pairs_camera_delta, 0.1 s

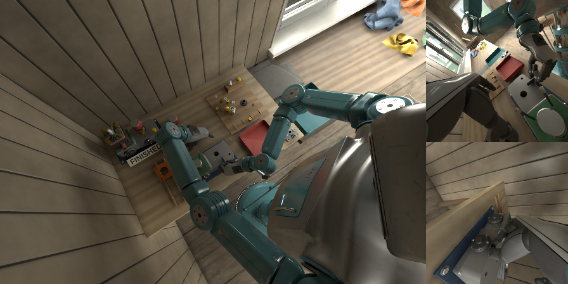R 60 99 930, -27 -23 93, -88 46 -14, 0, tips 15 36 124, 16 58 125, 6 44 73. L -50 3 866, 3 35 94, -84 51 -16, 68, tips 15 10 124, 15 -103 124, 6 -44 74. Base. Camera 993, -3 -35 -94

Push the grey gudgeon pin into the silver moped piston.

R: position x=-1 y=-2 z=-7 grip=-1 thumb thumb_x=+1 thumb_y=+8 thumb_z=-2 index index_x=+1 index_y=-7 index_z=-2 middle middle_x=+0 middle_y=+0 middle_z=-3 | L: grip=+1 thumb thumb_x=+0 thumb_y=+0 thumb_z=+0 index index_x=+0 index_y=+0 index_z=+0 middle middle_x=+0 middle_y=+0 middle_z=+0 | base forward=+0 left=+0 turn_left=+0.0
